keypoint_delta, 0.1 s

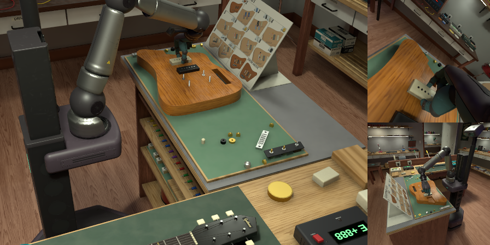R 10 902 1706, -2 100 2, -41 -2 91, 17, tips 14 25 124, 15 69 125, 6 45 63, -10 43 56, -22 42 51. Base. Camera 1831, 1 58 81, 100 -2 0

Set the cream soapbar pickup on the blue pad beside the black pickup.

R500500500495499514507500487t501512497i502487497m500500500r500500500l501499501 B500500500
